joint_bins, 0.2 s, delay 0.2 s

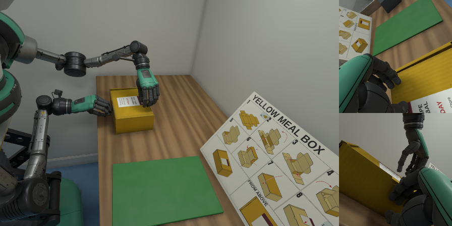R joints 26 10 -78 117 -64 -90 71, 404 71 842, 71 -4 -71, 70 -5 71, 16, tips 15 31 124, 21 62 125, 4 62 126, -13 63 121, -27 65 109. L joints 66 21 -38 84 78 -87 -40, 554 25 905, -1 -7 -100, -11 99 -7, 30, tips 15 -24 124, 21 -69 125, 4 -70 125, -13 -70 122, -27 -72 110. Torso joints 191. Base. Camera 337 -627 1350, 39 72 -58, 91 -38 13

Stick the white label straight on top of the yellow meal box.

128 128 128 128 128 128 128 43 128 128 128 128 128 128 128 128 128 128 128 128 128 128 128 125 130 128 134 128 128 131 80 128 128 128 128 128 128 128 128 128 128 128 128 128 128 128 128 128 128 128
